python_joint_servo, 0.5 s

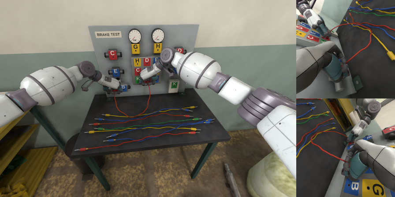R joints 109 27 -68 70 92 -60 -68, 946 -29 136, 41 3 -91, -7 100 0, 0, tips 27 46 132, 28 65 134, 9 54 82. L joints 105 41 -71 75 97 -54 -71, 933 194 82, 42 3 -91, -7 100 0, 0, tips 26 -47 132, 28 -66 134, 9 -54 81. Torso joints 314. Base. Head -3 38. Camera 252 -4 557, 79 -3 -61, -4 -100 0
right.servo_j([1.896, 0.466, -1.185, 1.218, 1.605, -1.050, -1.180])
right.gripper.move(0.000)
right.move_thumb(0.027, 0.046, 0.132)
right.move_index(0.028, 0.065, 0.134)
right.move_middle(0.009, 0.054, 0.082)
left.servo_j([1.841, 0.720, -1.243, 1.304, 1.691, -0.940, -1.233])
left.gripper.move(0.000)
left.move_thumb(0.026, -0.047, 0.132)
left.move_index(0.028, -0.066, 0.134)
left.move_middle(0.009, -0.054, 0.081)
torso.move(0.314)
base.move(0.000, 0.000, 0.000)
head.move(-0.044, 0.665)

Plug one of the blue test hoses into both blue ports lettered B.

right.servo_j([1.905, 0.559, -1.196, 1.414, 1.582, -1.051, -1.051])
right.gripper.move(0.011)
right.move_thumb(0.024, 0.037, 0.133)
right.move_index(0.025, 0.080, 0.135)
right.move_middle(0.009, 0.055, 0.093)
left.servo_j([1.844, 0.814, -1.239, 1.501, 1.644, -0.943, -1.097])
left.gripper.move(0.011)
left.move_thumb(0.024, -0.036, 0.133)
left.move_index(0.026, -0.080, 0.135)
left.move_middle(0.009, -0.054, 0.093)
